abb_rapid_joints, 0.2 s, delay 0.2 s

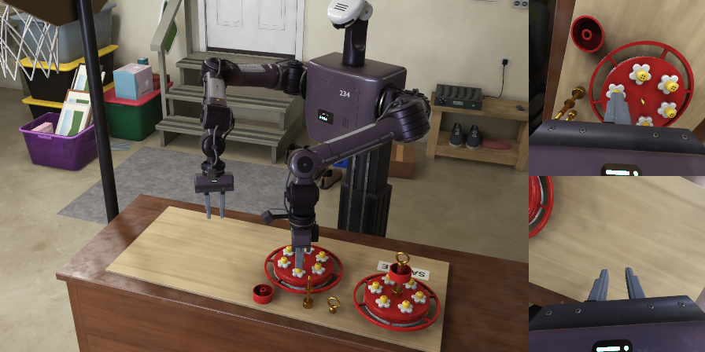R joints 102 23 -106 77 -69 12 96, 592 -83 106, 13 16 -98, 77 -64 0, 28. L joints 108 28 -124 73 -70 22 84, 585 227 81, 0 0 -100, -76 -65 0, 0. Torso joints 828. Base. Camera 1530 944 954, -66 -59 -46, -67 74 1
T_ROB_R: MoveAbsJ [101.8,23.5,-106.2,77.2,-68.9,12.1,95.9], vmax, fine, tool0;
T_ROB_R: g_MoveTo 27.6;
T_ROB_L: MoveAbsJ [108.1,28.4,-124.3,73.3,-69.7,22.3,84.3], vmax, fine, tool0;
T_ROB_L: g_MoveTo 0.0;
Set_torso [827.9];
Set_base [0.0,0.0,0.0];

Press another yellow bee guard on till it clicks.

T_ROB_R: MoveAbsJ [102.1,23.9,-106.0,78.2,-69.1,11.8,96.4], vmax, fine, tool0;
T_ROB_L: MoveAbsJ [110.3,32.7,-123.5,79.3,-71.1,20.6,85.1], vmax, fine, tool0;
Set_base [0.3,0.0,0.0];
